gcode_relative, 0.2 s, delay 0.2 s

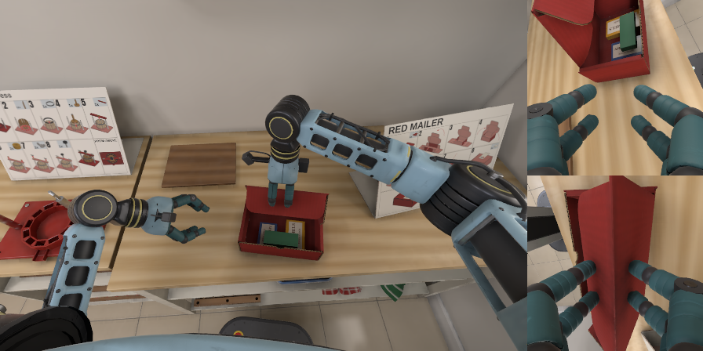R 432 -3 188, -13 -1 -99, 99 -3 -13, 31, tips 19 -26 130, 19 21 130, -19 21 130, -19 -25 130. L 359 197 154, 30 -65 -69, -91 3 -42, 36, tips 18 26 131, 19 -26 131, -19 -26 131, -19 26 131. Base. Head 6 54. Camera 123 9 688, 59 6 -81, 10 -99 0

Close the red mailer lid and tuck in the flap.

T1 G91 G1 X-12.7 Y0.1 Z-9.2 A-0.2 B-7.6 C0.0 S27.6
T2 G91 G1 X0.0 Y0.0 Z0.0 A0.0 B0.0 C0.0 S36.0
